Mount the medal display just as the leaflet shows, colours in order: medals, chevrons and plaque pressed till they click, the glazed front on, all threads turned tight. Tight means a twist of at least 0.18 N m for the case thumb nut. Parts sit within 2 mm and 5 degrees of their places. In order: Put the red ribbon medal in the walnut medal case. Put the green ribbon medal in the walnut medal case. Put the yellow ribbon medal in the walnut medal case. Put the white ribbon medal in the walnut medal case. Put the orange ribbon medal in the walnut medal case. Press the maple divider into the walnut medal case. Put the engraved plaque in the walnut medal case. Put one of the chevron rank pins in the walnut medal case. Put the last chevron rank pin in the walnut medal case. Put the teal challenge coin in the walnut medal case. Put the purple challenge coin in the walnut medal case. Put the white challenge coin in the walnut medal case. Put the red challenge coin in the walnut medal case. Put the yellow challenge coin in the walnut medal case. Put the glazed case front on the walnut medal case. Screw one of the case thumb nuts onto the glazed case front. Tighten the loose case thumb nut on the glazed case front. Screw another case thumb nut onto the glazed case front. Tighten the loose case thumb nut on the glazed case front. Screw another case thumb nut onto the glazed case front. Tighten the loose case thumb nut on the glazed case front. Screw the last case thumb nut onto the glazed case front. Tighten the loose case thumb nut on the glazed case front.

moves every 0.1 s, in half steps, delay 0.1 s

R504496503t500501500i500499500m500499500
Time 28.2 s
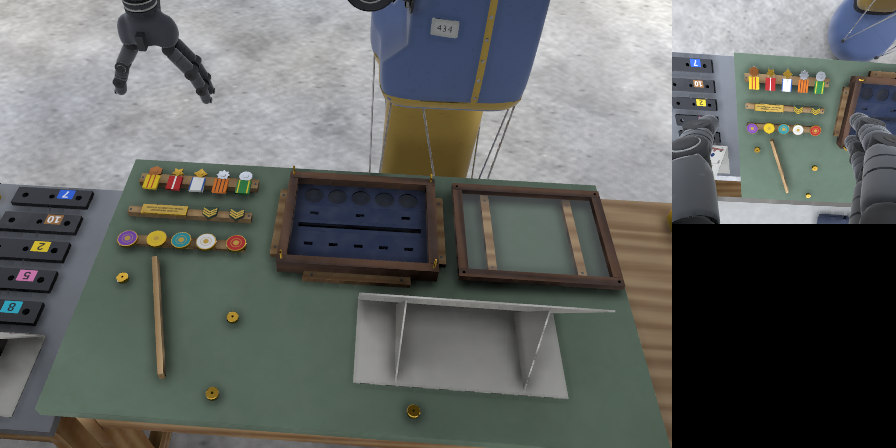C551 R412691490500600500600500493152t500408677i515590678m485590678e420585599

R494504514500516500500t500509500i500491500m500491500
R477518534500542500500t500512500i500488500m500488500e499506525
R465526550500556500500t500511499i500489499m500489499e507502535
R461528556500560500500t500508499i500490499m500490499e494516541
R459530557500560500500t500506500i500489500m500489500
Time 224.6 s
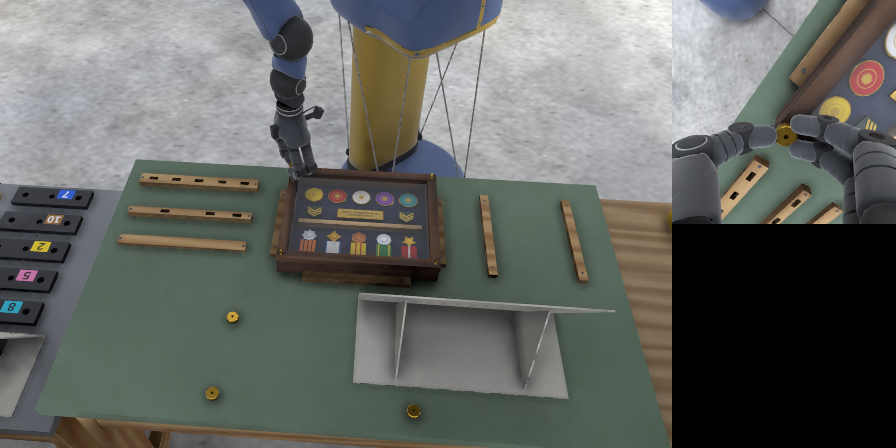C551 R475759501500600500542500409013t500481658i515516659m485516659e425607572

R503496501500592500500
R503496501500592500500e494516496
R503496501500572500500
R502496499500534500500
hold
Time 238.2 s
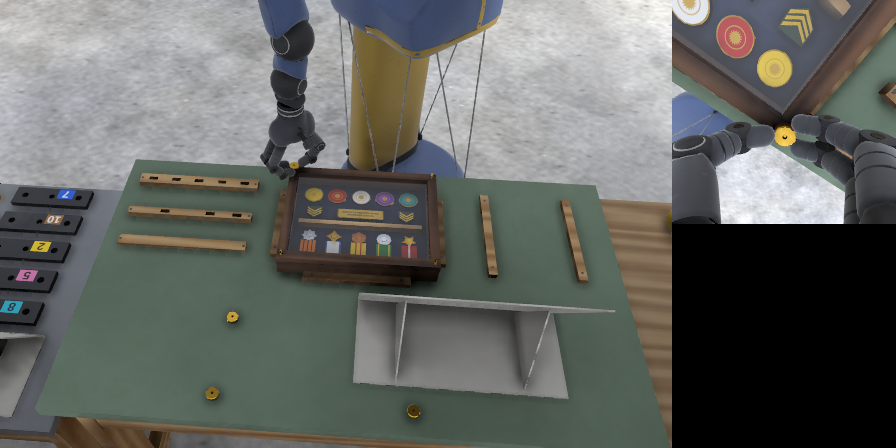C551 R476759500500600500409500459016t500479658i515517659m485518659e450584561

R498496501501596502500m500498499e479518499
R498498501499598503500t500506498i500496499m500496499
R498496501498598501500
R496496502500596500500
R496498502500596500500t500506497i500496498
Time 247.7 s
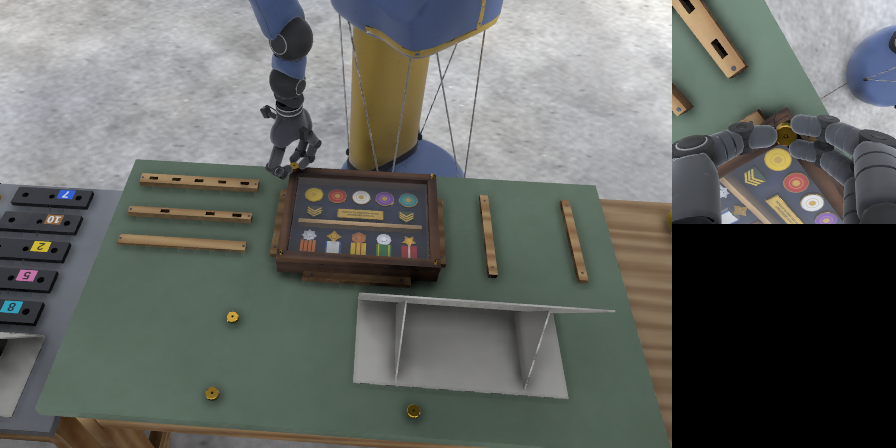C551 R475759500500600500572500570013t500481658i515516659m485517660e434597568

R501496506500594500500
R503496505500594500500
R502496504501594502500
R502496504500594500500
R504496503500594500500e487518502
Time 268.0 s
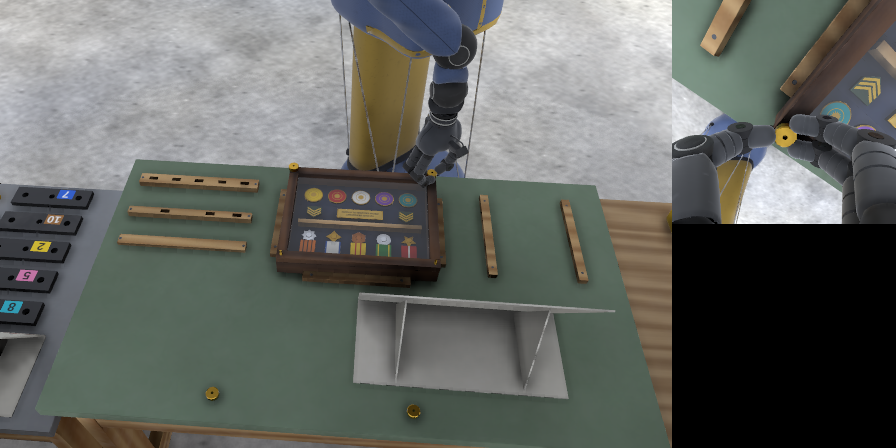C551 R560759494500600500410500456013t500480658i515515659m485515659e480602515

R500498500501594502500
R497498499500594500500
R497498499500594500500
R497498499500594500500
R497498499500594500500
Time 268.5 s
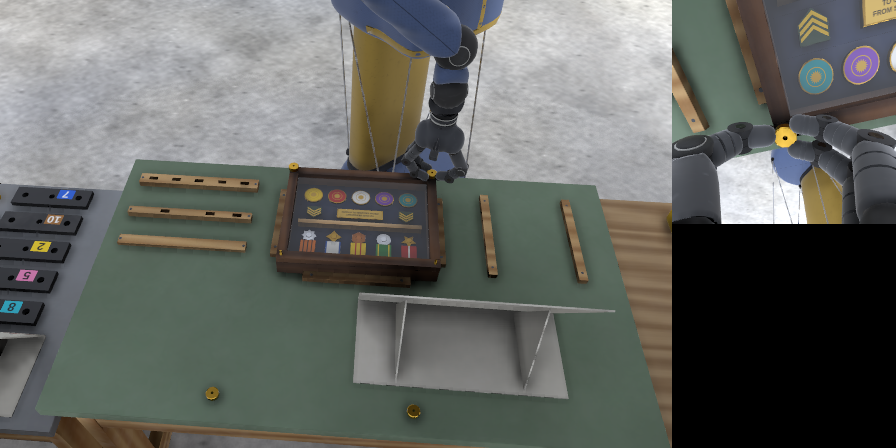C551 R560759494500600500410500544013t500480658i515515659m485515660e477606514

R496498500501594502500
R496498502501594502500
R496498502498594501500
R495498503498594501500
R495498503500594500500
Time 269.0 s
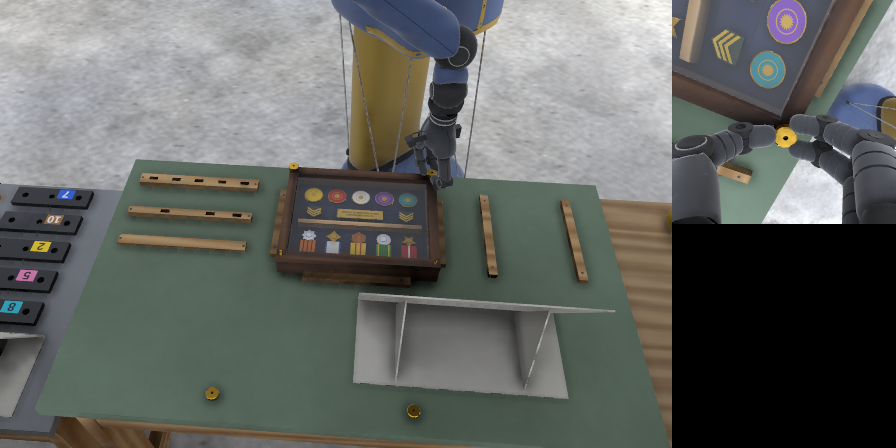C551 R560759494500600499479501598013t500480658i515515660m485516660e474610514

R495498503501594502500
R496498505501594502500
R496498505500594500500t500504498
R496498505500594500500
R496498506500594500500
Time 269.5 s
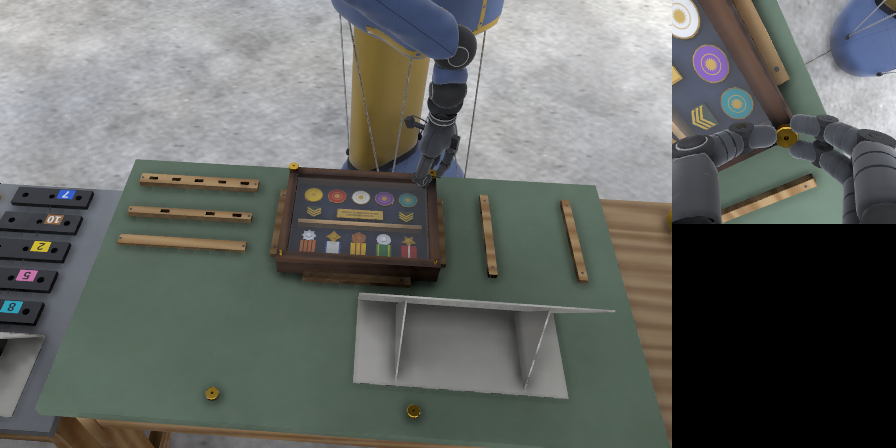C551 R559759494500600500564500577013t500481658i515516660m485516660e471613513

R498498505500594500500
R498498505500594500500
R498498505501594502500
R498498505501594502500
R500498504500594500500
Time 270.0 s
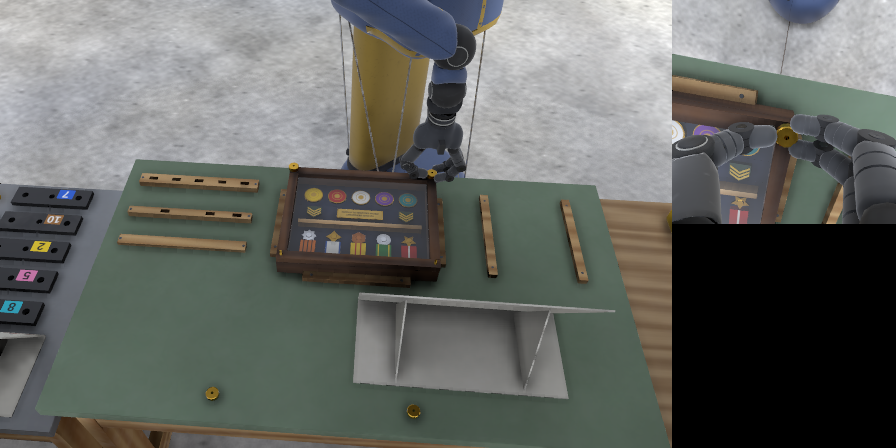C551 R559759494500600500600500497013t500481658i515516660m485516660e469616512

R500498504500596500500
R500498504500594500500
R502498504501594502500
R502498504501594502500e490520494
R501498502500594500500
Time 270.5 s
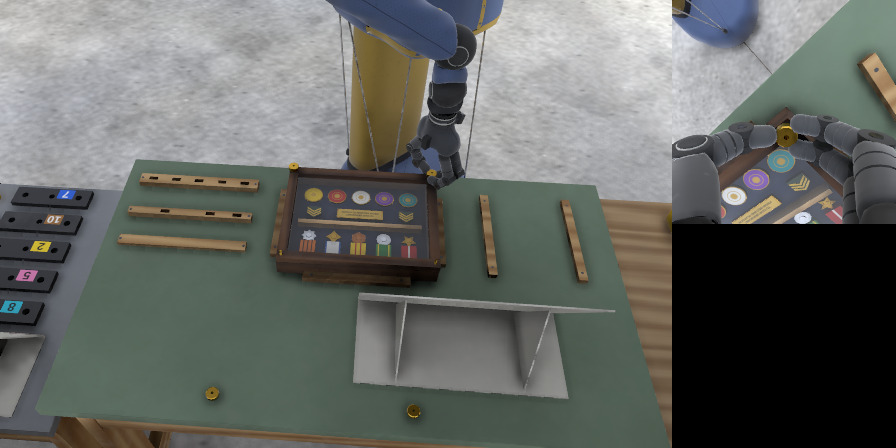C551 R560759495500600500558500419013t500481658i515516660m485516660e468619512

R499498503500568500500
R499498503500530500500
hold
hold
R499498503500496500500t500503499i500498499m500497499
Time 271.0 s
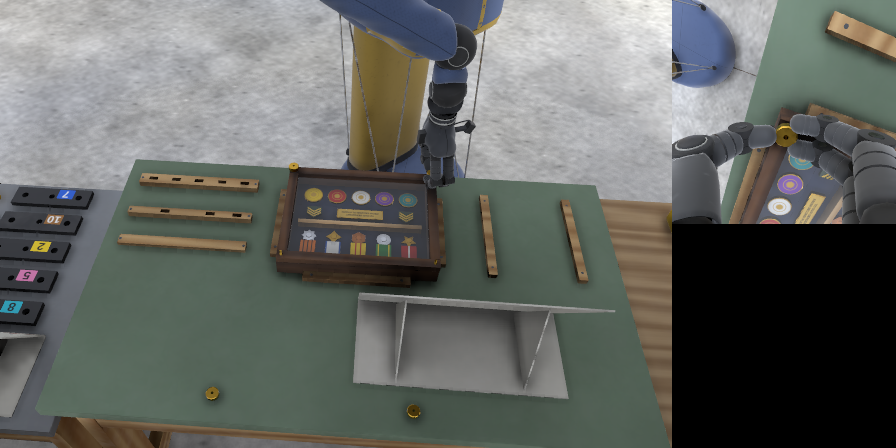C551 R560759495500600500522500402012t500481658i515516660m485515660e466621511

R498496501500488500500t500501500i500499500m500499500
R498496501500456500500t500499500i500501500m500501500
R499498503500422500500t500498500i500502500m500503500
R499498503499408498500t500497500i500503500m500504500
R499498503499404498500t500496500i500504500m500505500
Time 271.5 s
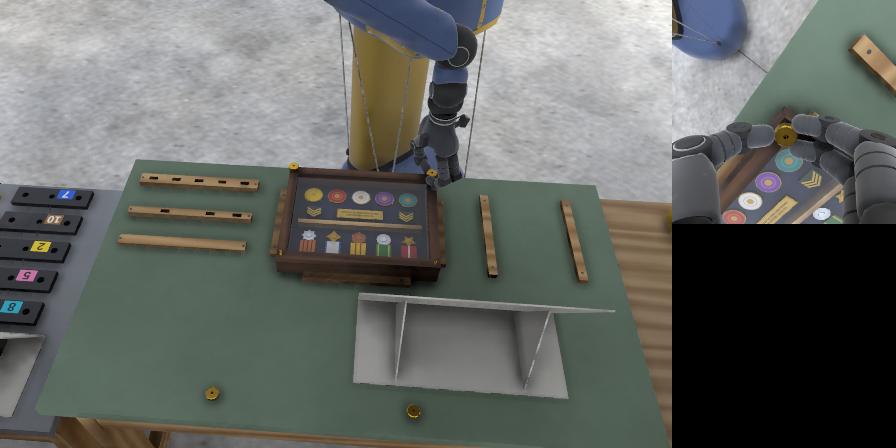C551 R560759495500600500559500419017t500478659i515518660m485517660e468620511

R497498504500406500500
R499496503500408500500t500499499i500502499
R501496502500408500500
R501496502500408500500i500501500m500501500e498500501
R501496502499408498500
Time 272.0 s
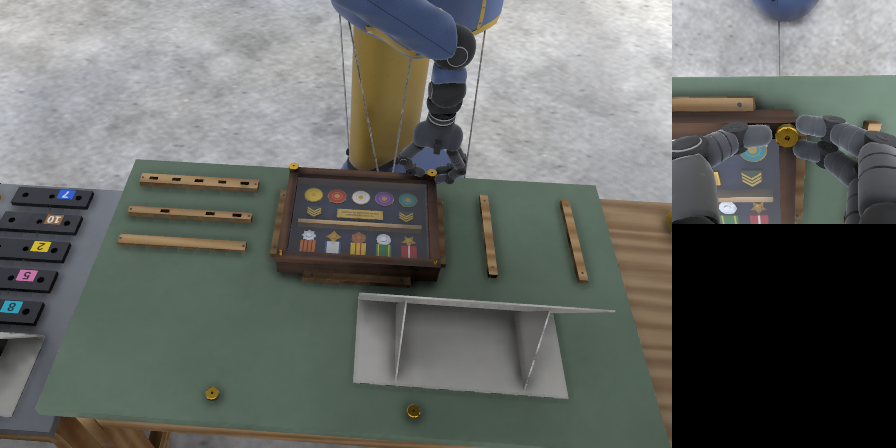C551 R559759494500600500600500495024t500476658i515522659m485521660e469616512

R499498503499406498500m500501500
R499498503500408500500t500500501
R503496501500408500500
R503496501500408500500
R500496500499408498500
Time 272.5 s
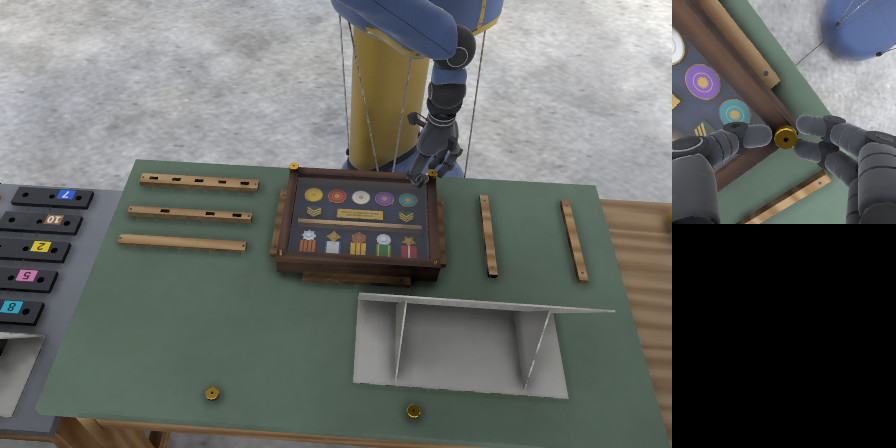C551 R559759494500600500566500575024t500475659i515522660m485522660e470614513

R501498502499408498500
R501498502499408498500
R501498502500406500500
R501496502498408501500
R502496504499408498500
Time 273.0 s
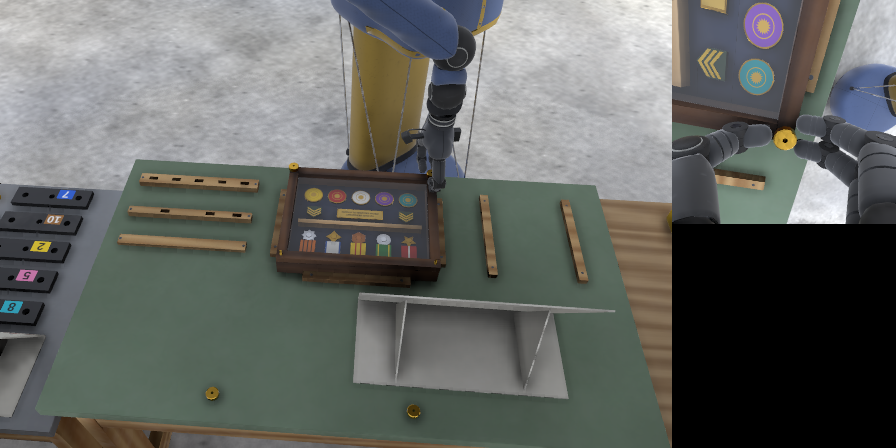C551 R559760494500600500483500598024t500475659i515522660m485522660e473611514

R502496504499408498500
R501498502500408500500
R502498504500408500500
R504496503499408498500
R502496504499408498500
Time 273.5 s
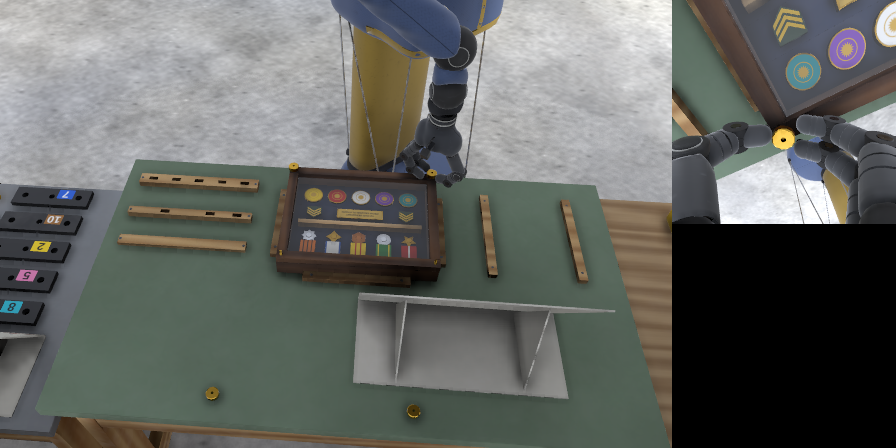C551 R560760494500600500413500549024t500475659i515522660m485522660e476607514

R500496504500408500500
R502496504500408500500
R502498504499408498500t500501500
R500498504499408498500
R500496504500408500500
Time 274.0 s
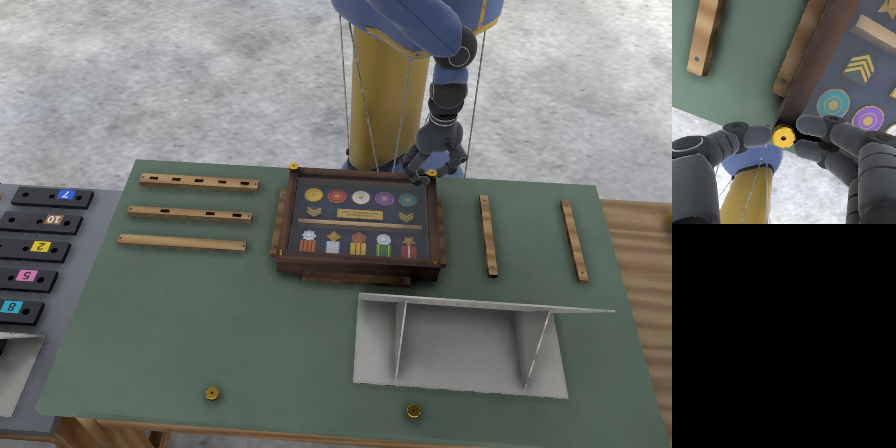C551 R560760494500600500407500463024t500476659i515522660m485522660e479603515

R502496504500408500500
R500496504500408500500
R499498503499408498500
R499498503501414497500
R499496503500446500500
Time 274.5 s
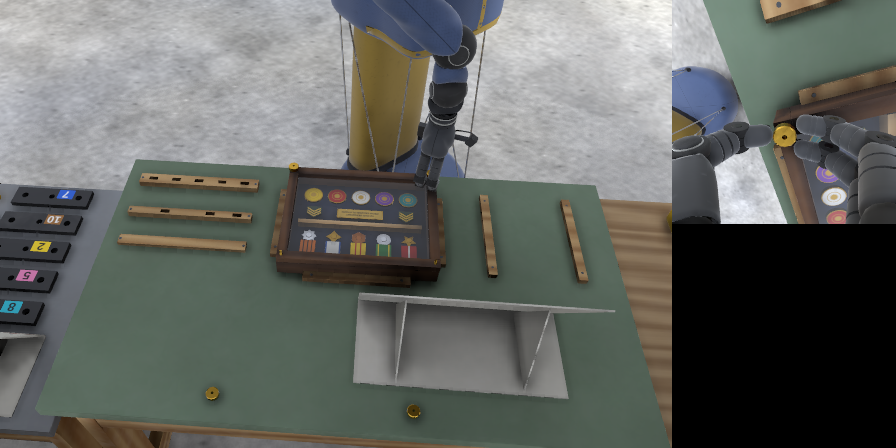C551 R560760494500600500470500405024t500476659i515522660m485522660e482599516

hold
R502498504500498500500
hold
Rt500504500i500496500m500496500
R501496502500502500500t500505500i500495500m500495500
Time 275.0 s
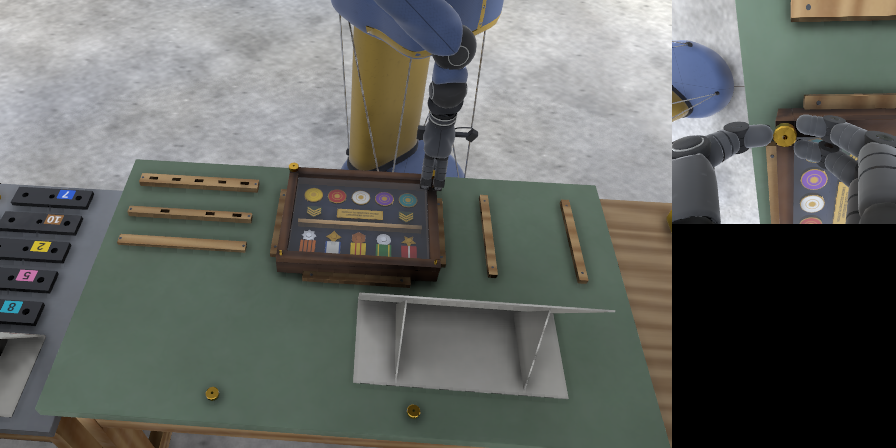C551 R560760494500600500486500401023t500476659i515522660m485522660e483598516

R502496504500504500500t500499500m500495500
R501496502500506500500t500500499i500501500m500500499
R501498502500514500500t500502498i500500499m500500499
R501498502500544500500t500505498i500498499m500499499
R501496502498576501500t500506497i500496498m500497498
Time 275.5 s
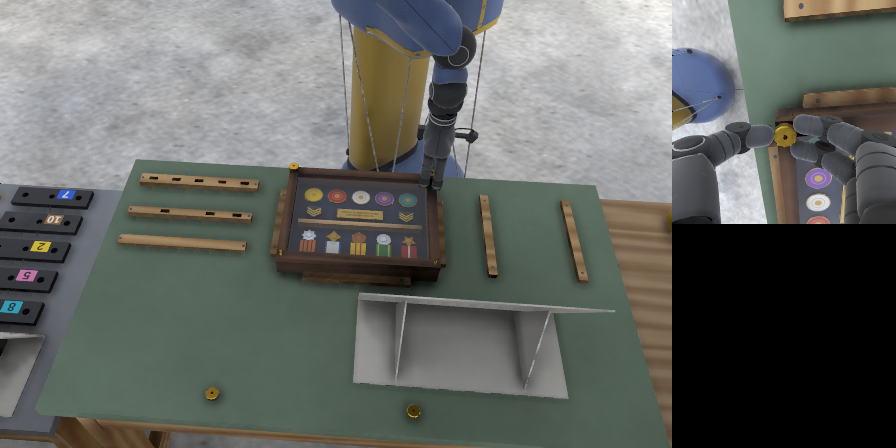C551 R560760495500600500475500403018t500478658i515519659m485518659e483599516

R501496502499590503500m500497499
R500496500501592502500t500506497i500497499m500496499
R500496500500592500500
R500496500498592501500t500506498i500497499
R499496498500594500500
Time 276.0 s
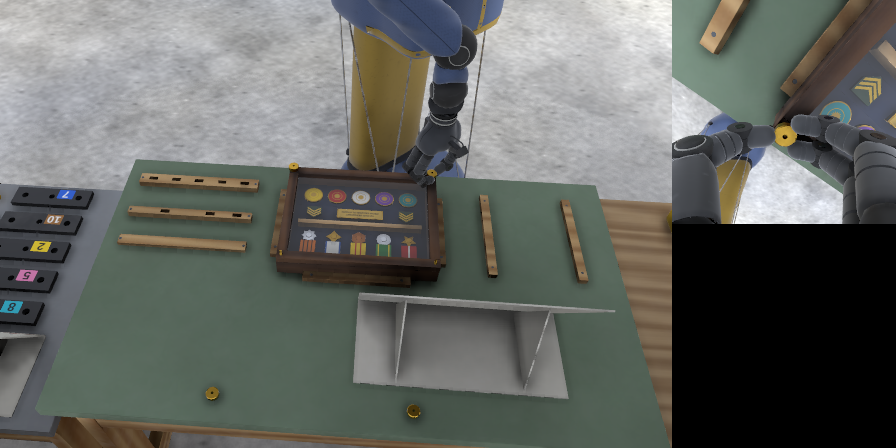C551 R560760495500600500411500455013t500480658i515517659m485515658e480602515

R499496498500594500500
R497496499500592500500
R497498499501592502500
R496498500501594502500
R496496500498594501500
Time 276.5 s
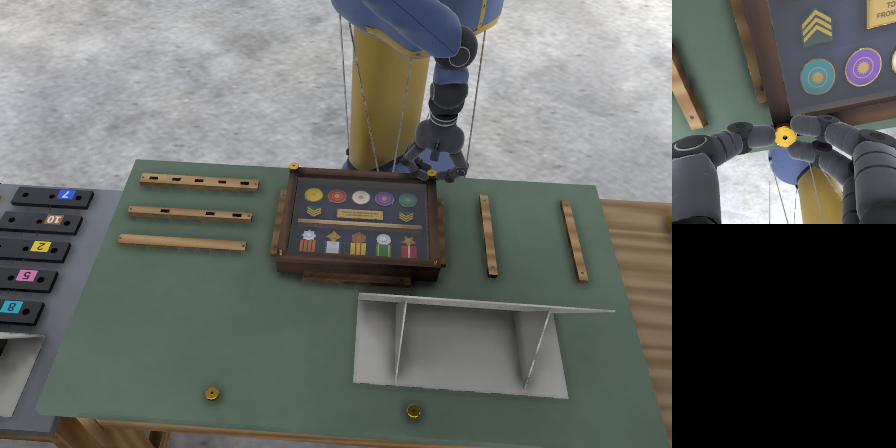C551 R560759494500600500409500541013t500480658i515516659m485515658e477606514

R494496501498592501500
R495498503500592500500t500506497
R495498503500592500500
R495496503501594502500
R496496505501594502500
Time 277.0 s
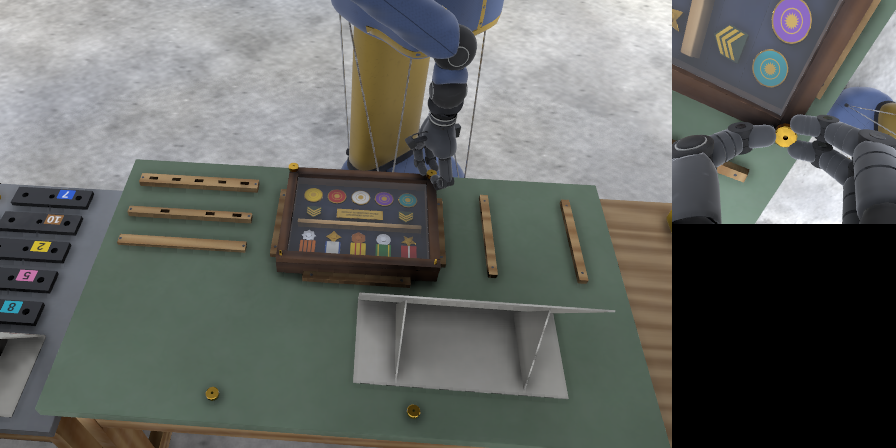C551 R560759494500600500474500597013t500480658i515516659m485515659e474610514

R496498505500592500500
R496498505500592500500
R496496506500592500500
R496496506500592500500
R496498506500592500500
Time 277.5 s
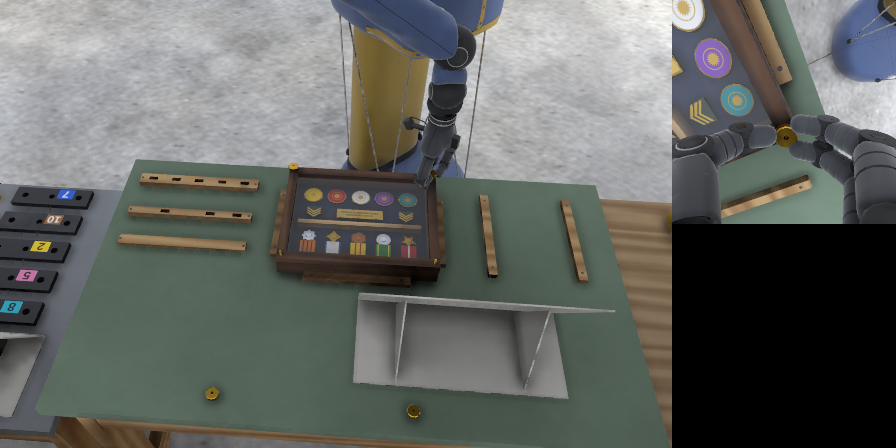C551 R559759494500600500559500581013t500481658i515516659m485516659e471613513

R499496507499594503500
R499496507499594503500
R501496506500592500500
R501496506500592500500
R501496506500592500500
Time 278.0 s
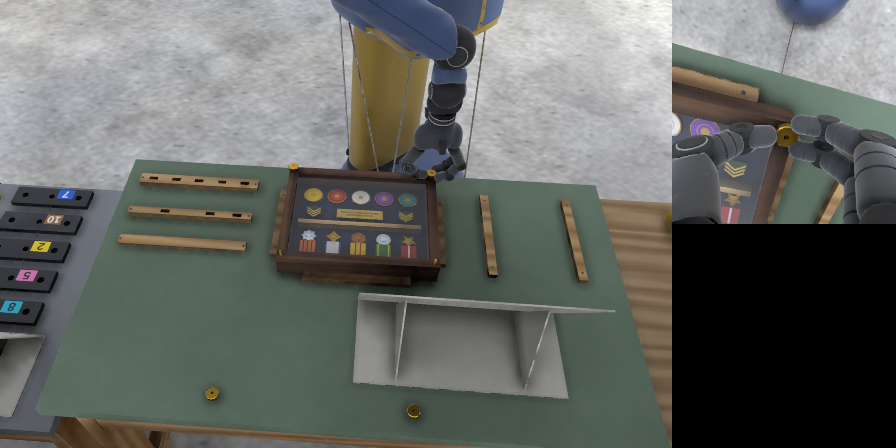C551 R559759494500600500600500505013t500481658i515516659m485516659e469616513

R501496506500592500500
R502496504500592500500i500498500m500496498
R502496504499592503500
R502496504499592503500
R504496503500592500500e487522496
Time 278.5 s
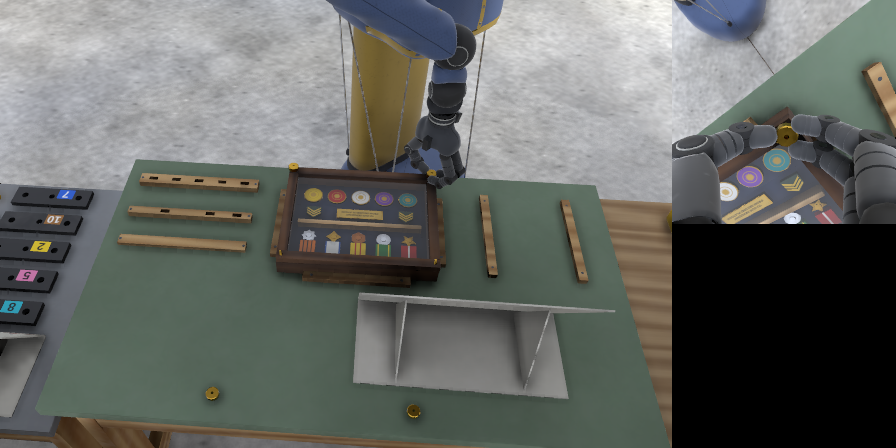C551 R559759495499600500567500425013t500481658i515517659m485516659e468618512

R503496501500586500500
R501496502500554500500
hold
R501496502500502500500
hold
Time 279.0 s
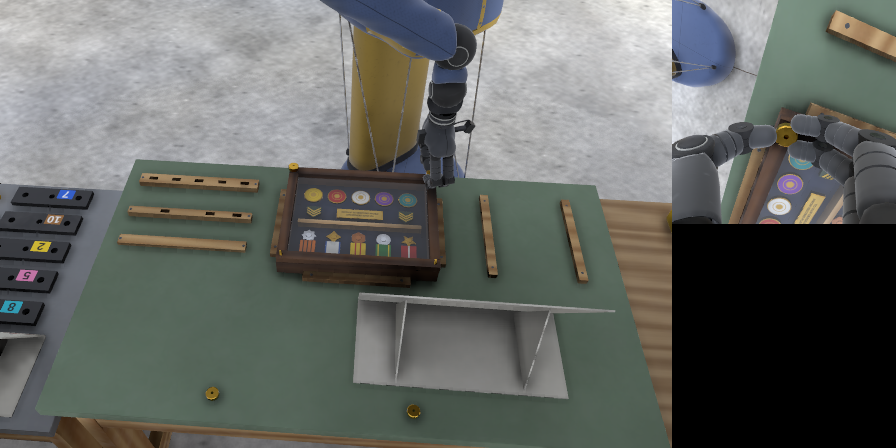C551 R560760495500600500522500402013t500481658i515516659m485516659e467621511

Rt500503498m500497499
R501496502500496500500t500501500i500499500m500499500
R500496500500488500500t500499500i500501500m500501500
R500496500500458500500t500498500i500502500m500502500
R501498502500424500500t500497499i500504500m500504500
R499498503500408500500t500497499i500504500m500504500
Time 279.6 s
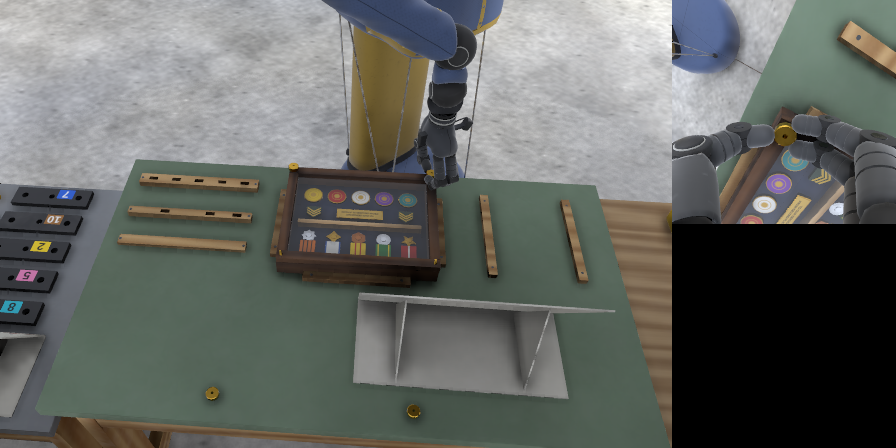C551 R560759494500600500544500410017t500478659i515518659m485517659e467620511

R499496503500406500500m500504500
R499496503499408498500m500502500
R499498503499408498500i500501500e495504503
R499498503500408500500m500501501
R499498503500408500500i500501500
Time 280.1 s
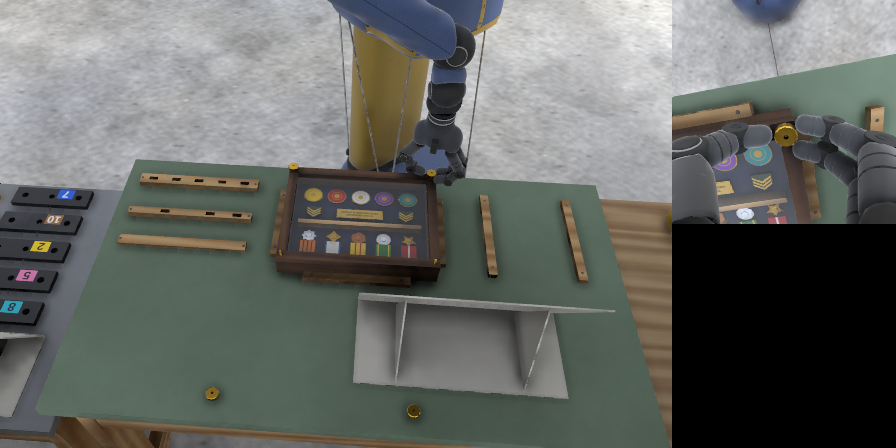C551 R559760494500600500598500478023t500476658i515521660m485521659e468618512

R501496502500408500500m500501501
R499496503500408500500
R501496502499408498500m500501500
R501496502499408498500
R500498500500408500500
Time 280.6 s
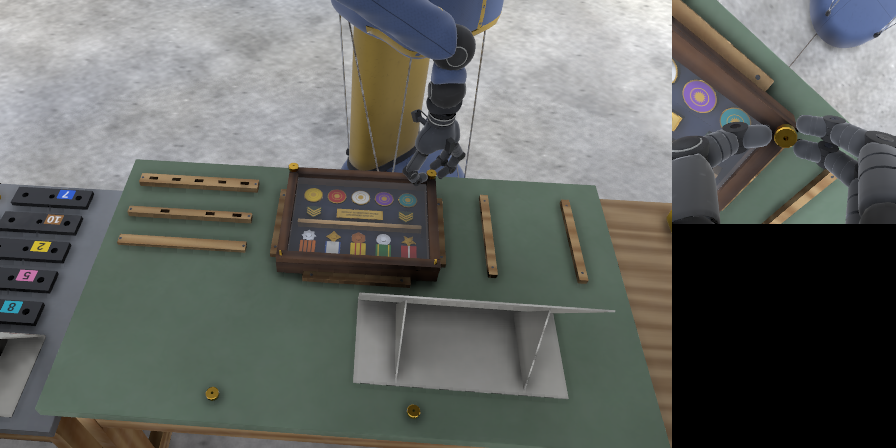C551 R559759494500600500578500562024t500475658i515522660m485522660e470614513

R500498500500408500500
R501496502499408498500
R502496504499408498500
R501498502498408501500
R501498502498406501500
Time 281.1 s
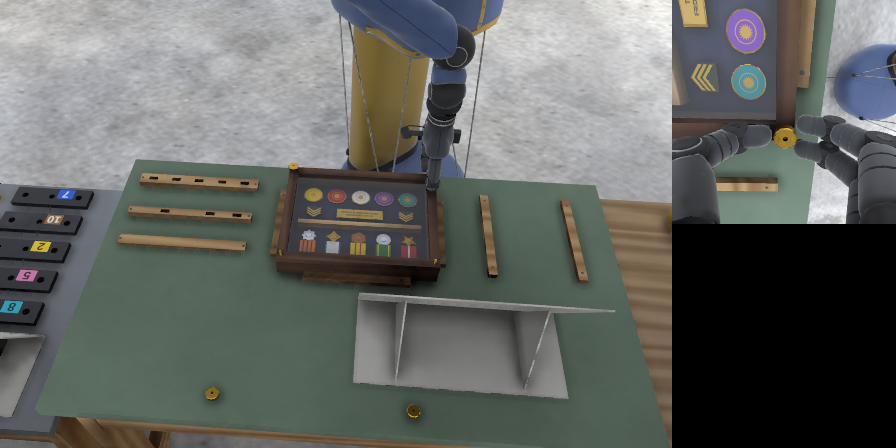C551 R559759494500600500501500600025t500475658i515522660m485522660e472611514

R504496503500406500500
R502496504501408497500
R501496502499408498500
R501498502500408500500
R504496503500408500500e505498497
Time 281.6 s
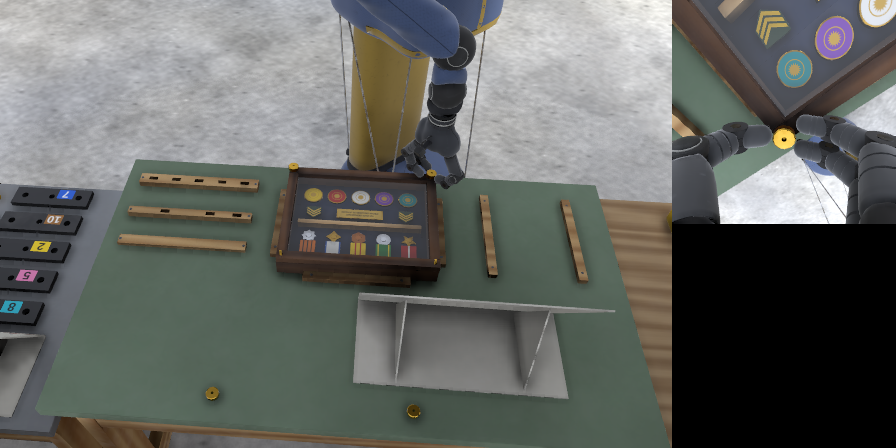C551 R559759494500600500422500563025t500475658i515522660m485522660e476607514

R502496504499408498500
R500498504499408498500
R500498504500408500500
R502496504500408500500
R502496504500408500500
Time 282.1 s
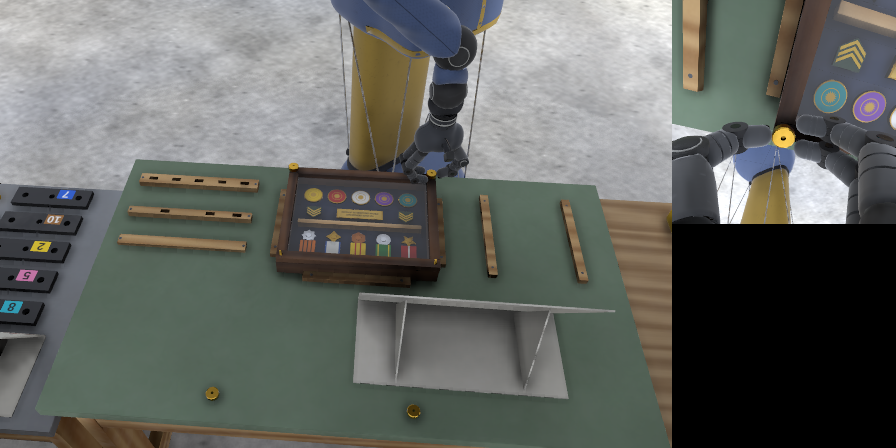C551 R560760494500600500402500479025t500475658i515522660m485522660e479604515

R500498504499408498500
R502498504499408498500
R500496504500408500500
R500496504500408500500
R502496504502414499500
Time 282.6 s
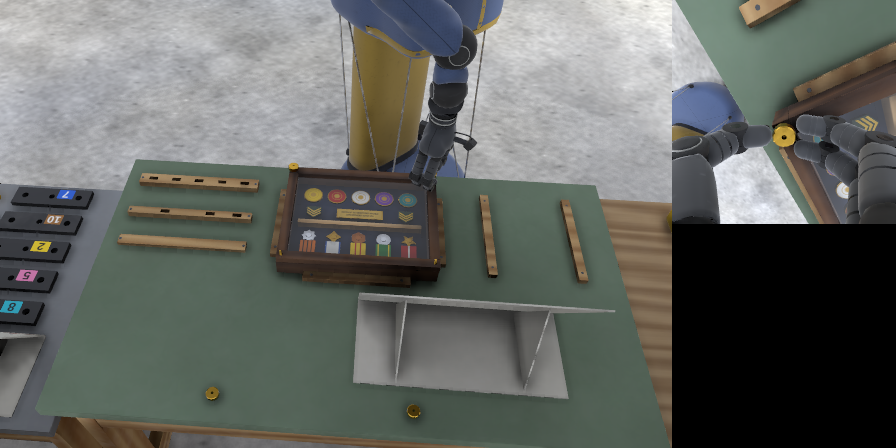C551 R560759494499600500455499411025t500475658i515522660m485522660e482600515

R499496503500448500500
R499498503500482500500
hold
hold
R501496502500504500500t500504500i500496500m500496500
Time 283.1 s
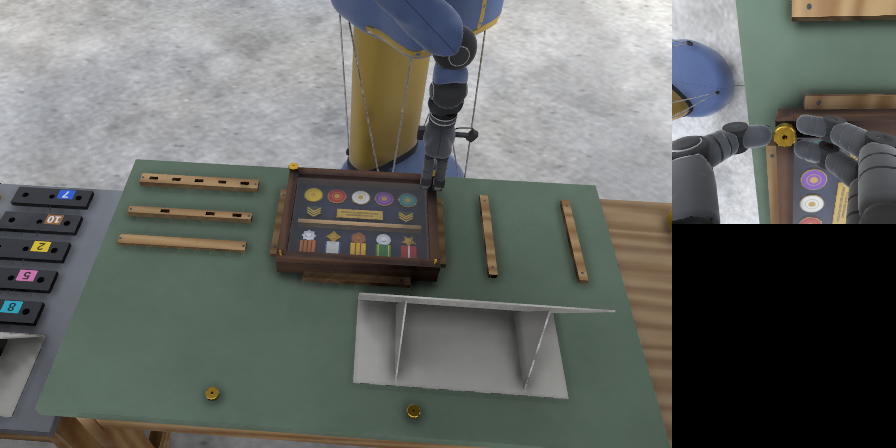C551 R560760494500600500486500401025t500475658i515522660m485522660e483599516

R501496502500506500500t500505500m500495500
R500496504500506500500t500501500i500496500
R499496503498512501500i500501500m500501500
R500498500498542501500t500501499i500500499m500500499
R501498502500576500500t500504498i500498499m500498499
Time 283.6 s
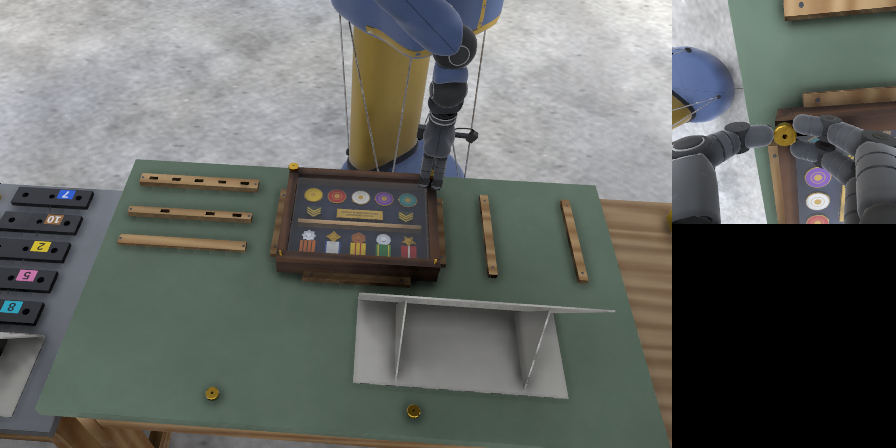C551 R560759494499600500476500403020t500477658i515519660m485519660e483599516

R503496501500590500500t500506497i500496498m500496498
R503496501500592500500t500505498
R500498500500592500500t500506498i500497499m500497499
R500496500498592501500i500497500
R500496500499592503500
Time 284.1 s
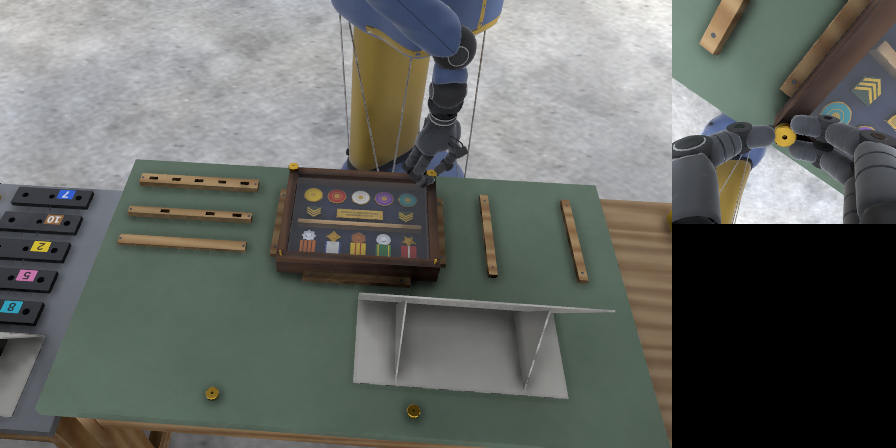C551 R560759494500600500411500455014t500479658i515516658m485516658e479603515

R497498499501592502500t500506498i500497500m500497500
R497498499500592500500m500496499
R497498499500592500500
R496498500500594500500t500506497
R496498502500592500500
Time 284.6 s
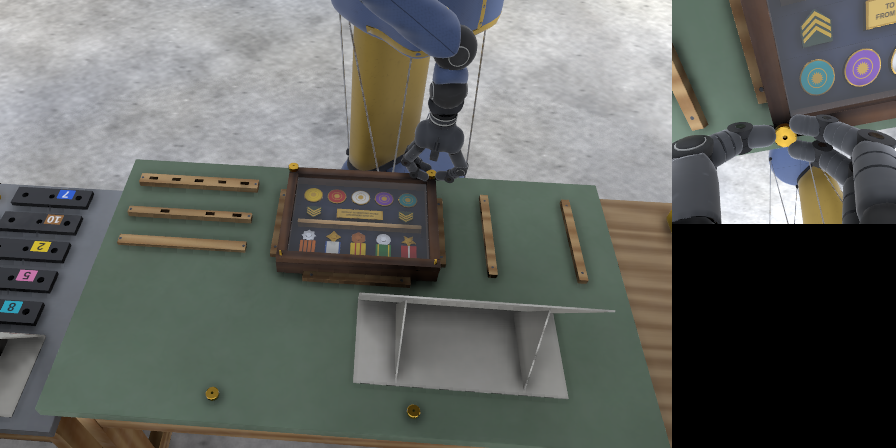C551 R560759494500600500409500541013t500480658i515515659m485515659e476606514

R496498502501592502500
R496498502501592502500
R496498502499592503500
R495498503498592501500
R496498505500592500500
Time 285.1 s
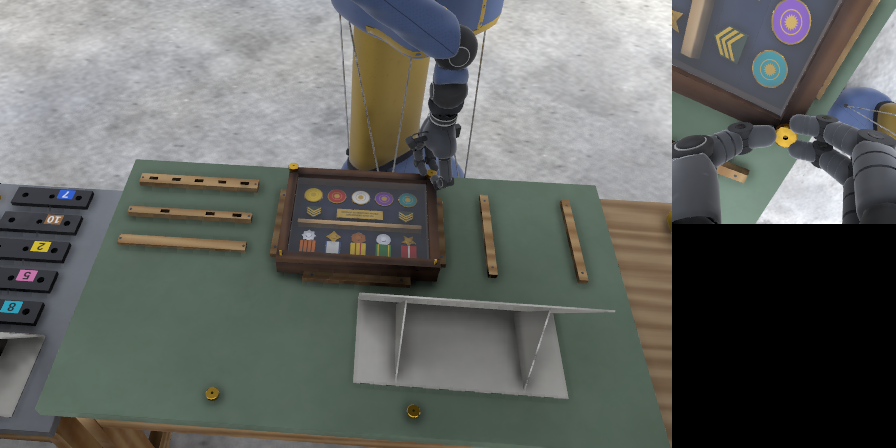C551 R560759494499600500475500597013t500480658i515515659m485516659e474610513

R496498505500592500500
R496498505501592502500
R497498504500592500500
R498498505500592500500
R496496506500592500500
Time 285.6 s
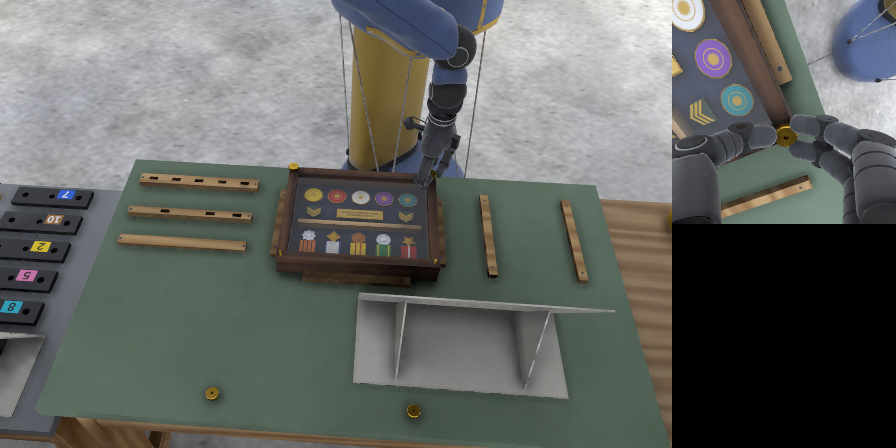C551 R559759494500600500559500581012t500481658i515515659m485516659e471613513

R498498505501592502500
R498498505501592502500
R500496504498592501500
R500498504498592501500
R500498504500592500500
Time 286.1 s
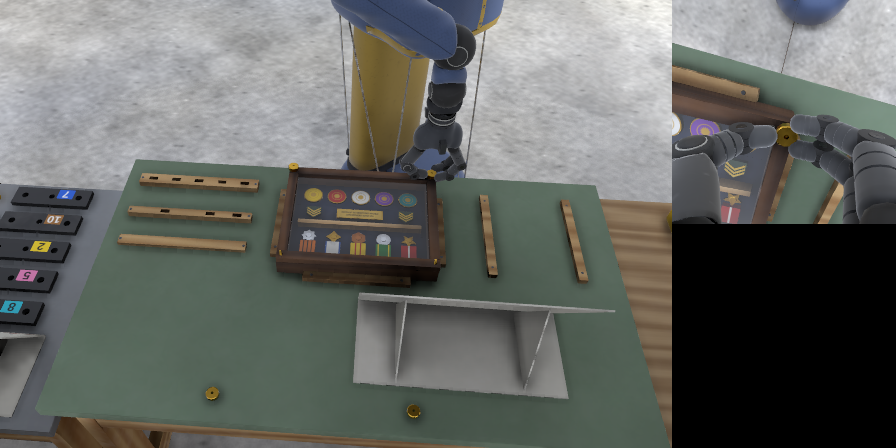C551 R559759494500600500600500505012t500481658i515516660m485516659e469616512

R500496504500592500500
R502496504501592502500
R502498504501592502500
R501498502500592500500
R501496502500592500500
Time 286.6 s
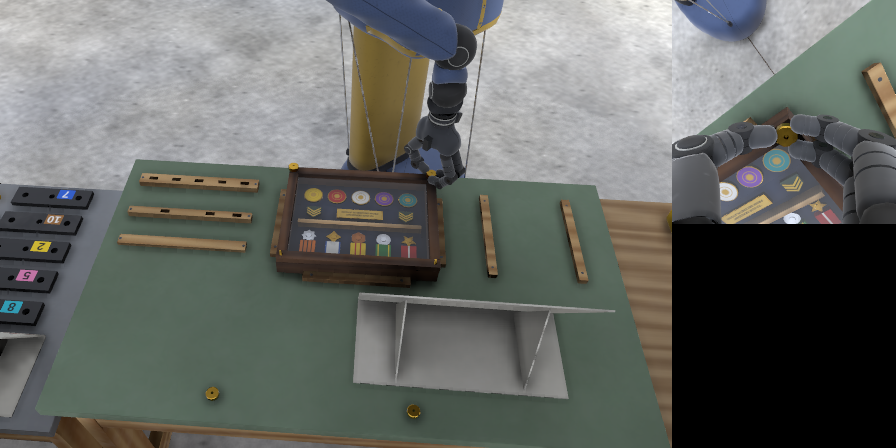C551 R559759495500600500567500425012t500481658i515516659m485516659e468619512

R501496502500586500500
R500498500500554500500t500504498i500496498
R500496500500518500500
hold
hold
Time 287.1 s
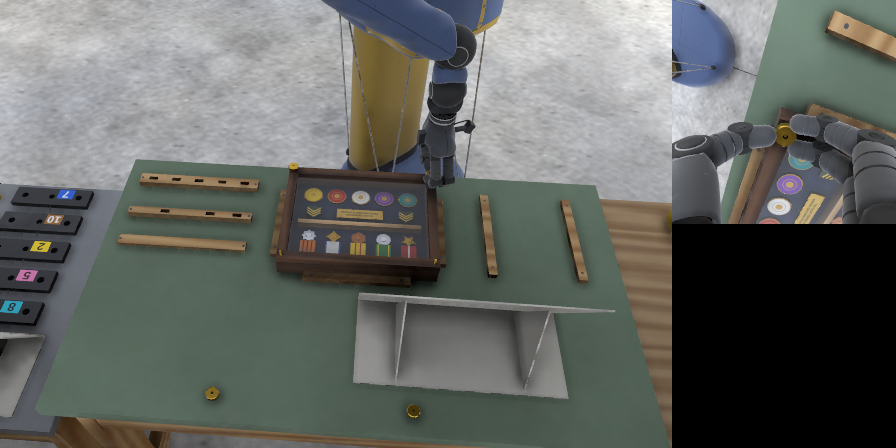C551 R560759495500600500522500402013t500480658i515515659m485515659e467620511

R501496502500496500500t500504498i500498498m500498499
R501496502500488500500t500501500i500499500m500499500
R498496501500456500500t500499500i500501500m500501500e494508501
R498496501500422500500t500498500i500502500m500502500
R499498503499408498500t500497500i500503500m500504500
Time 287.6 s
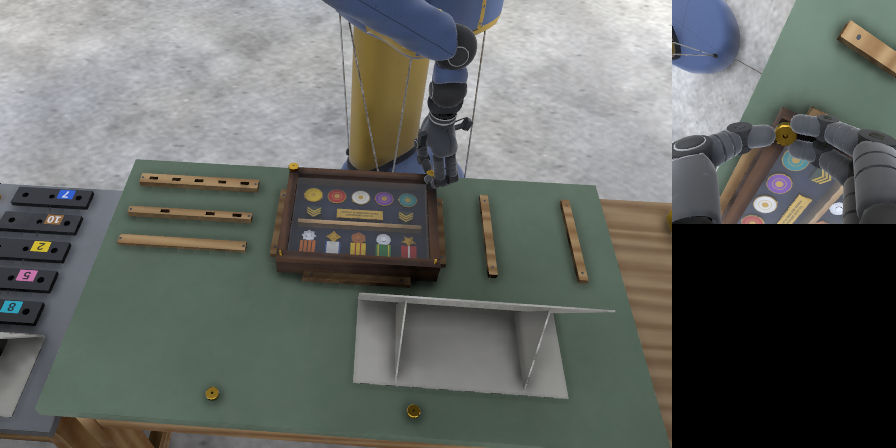C551 R559759495500600500544500410015t500479659i515517660m485516659e467620511

R499498503499406498500t500496500i500503500m500505500
R499498503500406500500
R499496503500406500500t500499499i500502499
R501496502500408500500
R499496503500408500500t500501500i500502500m500501500
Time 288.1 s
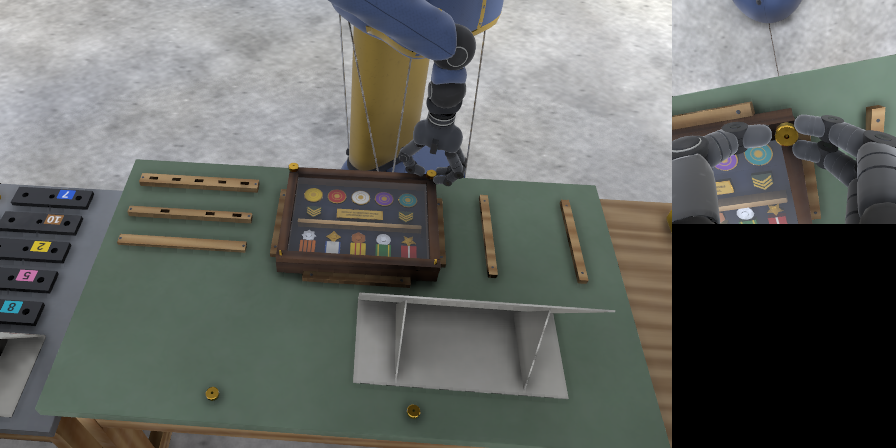C551 R559759494500600500598500478023t500475658i515521659m485521659e468617512

R499498503500408500500m500501501
R501498502499408498500i500501501
R503496501499408498500
R501496502500408500500e499500498
R500496500500408500500
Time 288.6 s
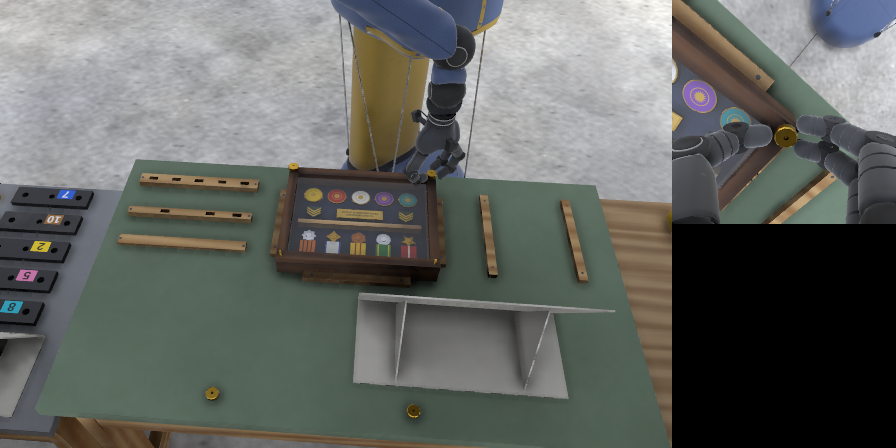C551 R559759494500600500578500562024t500476658i515522660m485522660e470614513

R500498500500408500500
R501498502499408498500
R502496504499408498500
R501496502499408498500
R501498502500408500500
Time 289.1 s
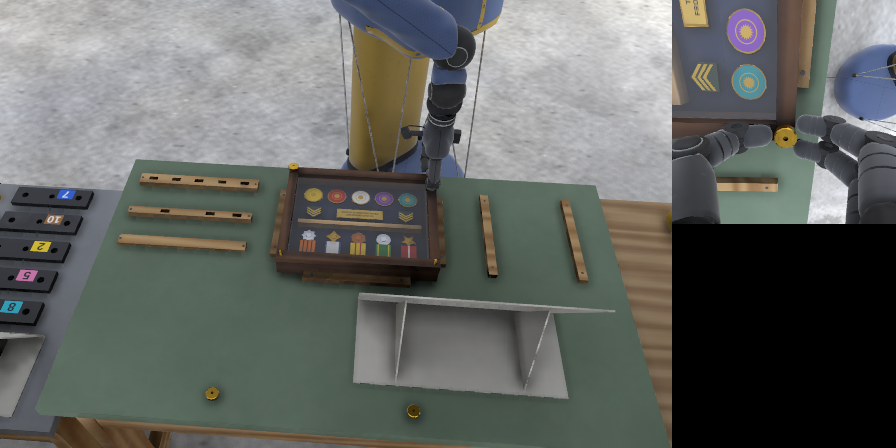C551 R559759494500600500501500600024t500476658i515522660m485522660e472612513

R501498502500408500500
R504496503499406498500
R502496504499408498500
R500496504500408500500
R502498504500408500500
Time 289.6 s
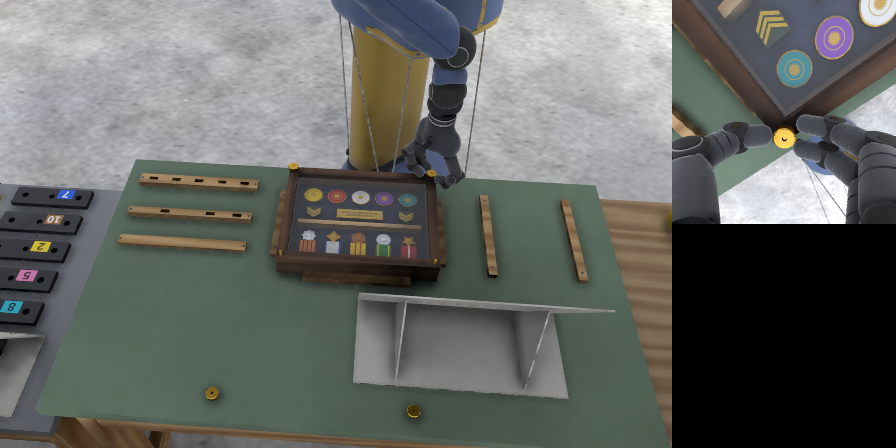C551 R559759494500600500423500563024t500476658i515522660m485522660e475608514

R504498503499408498500
R502496504499408498500
R500496504499408498500
R500496504500408500500
R502496504500408500500
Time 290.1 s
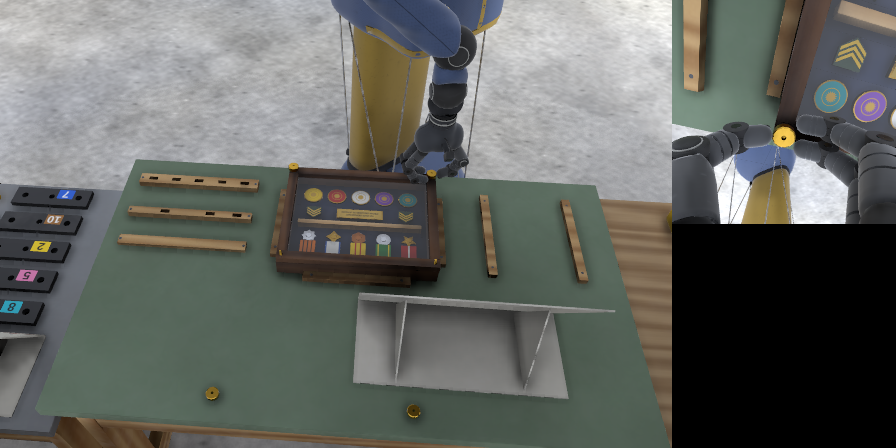C551 R560760494500600500402500479024t500476658i515522660m485522660e478604515

R502496504499408498500
R500498504499406498500
R499498503500406500500
R499496503500408500500
R502496504500416500500
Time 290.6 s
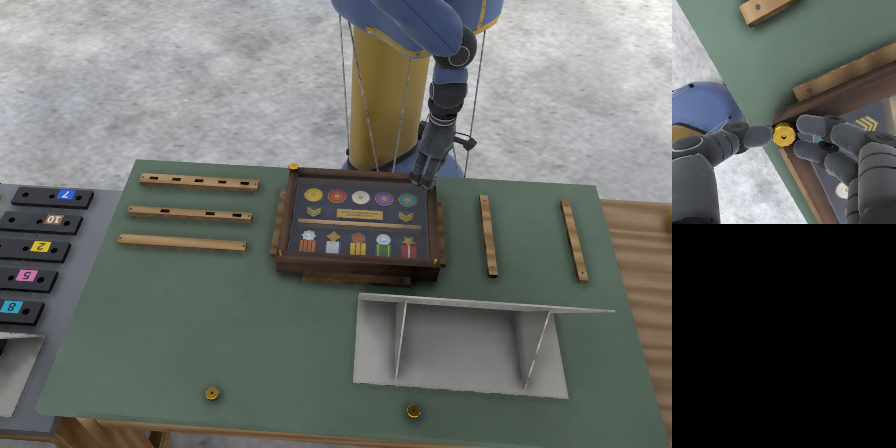C551 R560760494499600500455500411024t500476658i515522660m485522660e482600516

R500496504500448500500
R499498503500482500500
hold
hold
R502496504500502500500t500505500i500496500m500496500
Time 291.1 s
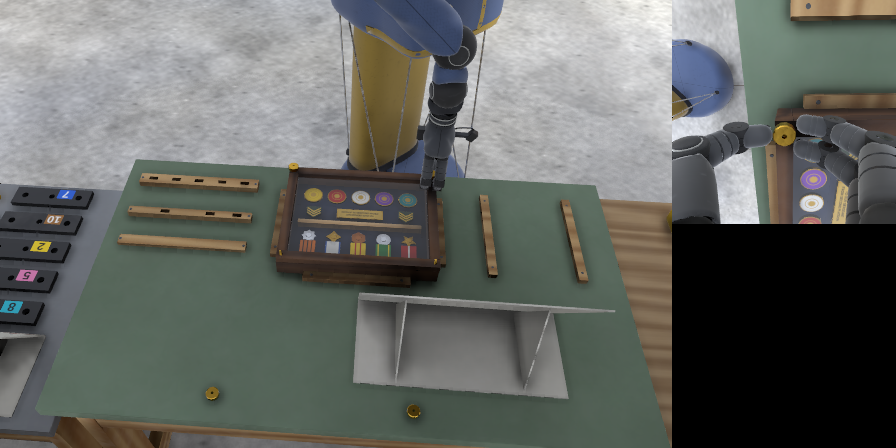C551 R559760494500600500486500401024t500476658i515522660m485522660e483598516

R502496504500504500500i500495500m500495500
R502496504500506500500t500500501i500495500m500495500
R501498502500514500500t500500499i500501500m500500499
R500498500500544500500t500502498i500500499m500500499
R501496502500576500500t500504498i500498499m500498499
